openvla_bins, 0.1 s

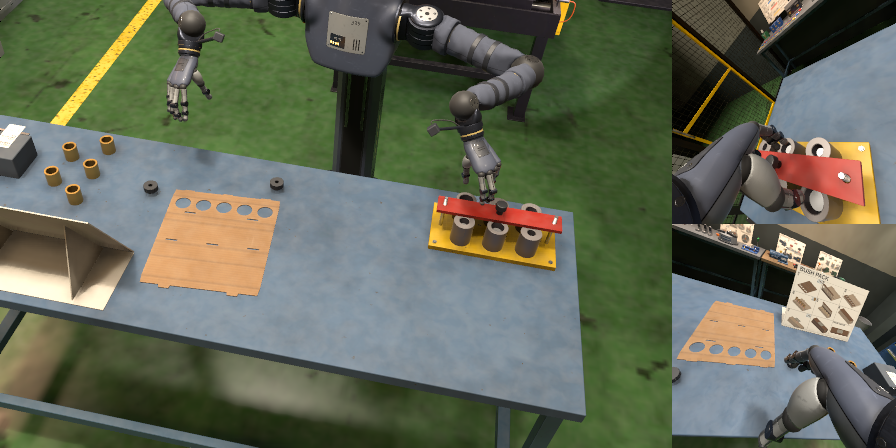R -391 -329 1920, 20 77 60, -48 61 -62, 96, tips 15 -12 123, 21 106 124, 4 106 125, -13 107 122, -28 104 102. L 363 -91 1793, 5 70 71, -44 -62 65, 71, tips 15 -6 125, 24 -92 126, 6 -91 125, -10 -40 66, -21 -39 60. Base. Camera 1371, 5 -69 -72

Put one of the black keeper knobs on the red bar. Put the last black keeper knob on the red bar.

128 128 128 128 128 128 255 128 128 128 128 128 128 128 128 128 128 128 128 128 128 128 111 124 131 128 133 134 173 128 127 128 128 128 128 128 128 128 128 128 128 128 128 128 128 128 128
